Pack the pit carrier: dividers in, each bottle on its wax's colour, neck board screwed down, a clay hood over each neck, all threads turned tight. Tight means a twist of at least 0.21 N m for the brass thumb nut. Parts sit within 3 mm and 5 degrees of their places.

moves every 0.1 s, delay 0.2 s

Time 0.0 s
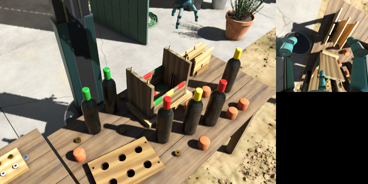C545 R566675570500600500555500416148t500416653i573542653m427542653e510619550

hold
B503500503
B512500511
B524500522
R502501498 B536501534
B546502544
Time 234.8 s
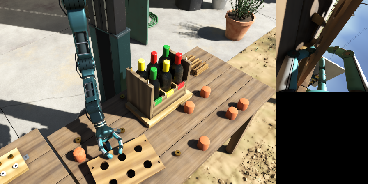C545 R474743390548512413506401490035t500471653i522513653m480512653e432700499

Ri495497500m505497500
Ri495497500m505497500
Ri495497500m505497500
Ri495497500m505497500
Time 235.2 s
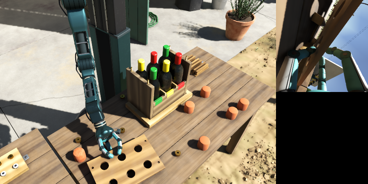C545 R474743390548512413506401490027t500471653i516510653m485509653e432700499

Ri495497500m505497500
Ri495497499m505497499
Ri495497499m505497499
Ri495497500m505497500
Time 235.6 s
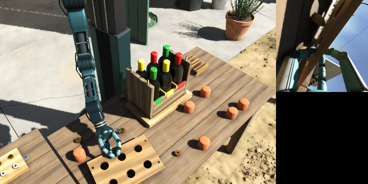C545 R474743390548512413506401490018t500471653i511506653m490506653e432700500

Ri496498500
Ri496497500m503498500
Rt500508497i493496495m507496495
Rt500517493i482490486m517490486
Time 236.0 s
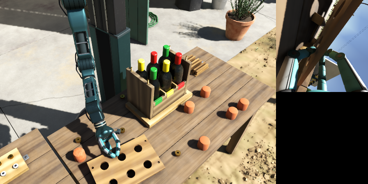C545 R474743390548512413506401490013t500471653i508504653m493504653e432700500

Rt500525488i473485476m527485476
Rt500523489i472484475m528484475
R500499500i471484475m529484475
R500496501497500497500
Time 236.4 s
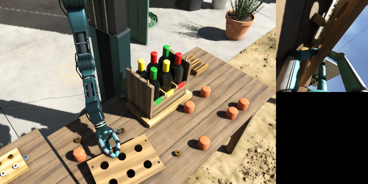C545 R474744390548511413506401490005t500480650i505503651m495503651e432700500

R500491501494500496500t500520489
R499485501491500494500
R499479501489500492500
R498476501487501491500
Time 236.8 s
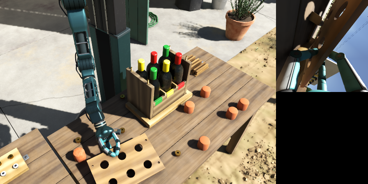C545 R474740390548503413501400497004t500480650i506503651m495503651e431701501

R499474501485501490500
R499476501486500490500
R499479501488500491500
R499483501491500493500
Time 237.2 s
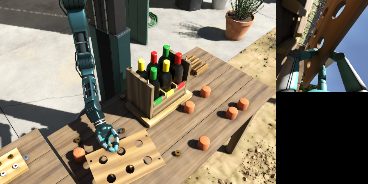C545 R473730390547480414488402516004t500480650i505503651m495503652e430701503

R500488501494500495500
R500493501
R500496501498500498500
hold
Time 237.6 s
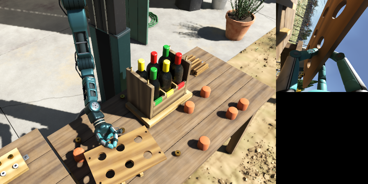C545 R473726390545470416482405524004t500480650i505503651m495503652e430701503

R501498500
hold
R500497499
R498492494
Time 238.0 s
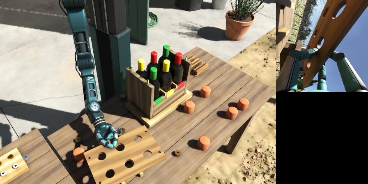C545 R473725390545469416481405525004t500480650i505503651m495503652e430701503

R495485487
R490479475498501499500
R485476466
R481473461498500498500
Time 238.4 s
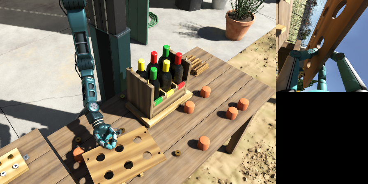C545 R471721385544469416481405525004t500480649i505503651m495503652e431700499

R478472461497499498500
R476469462497499498500
R475467465497499499500
R474465468497499499500
